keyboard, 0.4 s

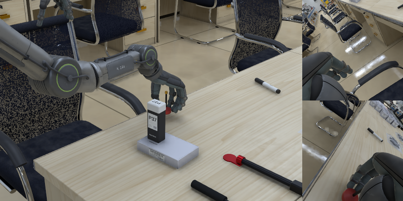R 49 704 1393, 0 100 0, 78 0 62, 28, tips 18 32 147, 25 78 149, 4 78 149, -15 73 145, -33 75 130. L -364 479 1694, 0 100 0, -73 0 -69, 114, tips 18 13 147, 25 -124 148, 5 -124 149, -15 -125 145, -33 -123 122. Camera 745, 0 44 90, 100 0 0

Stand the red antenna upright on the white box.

R> r19 x15 thumb -1 1 0 index -1 -2 -1 middle 0 -1 0 ring 0 -1 0 little 0 -1 0
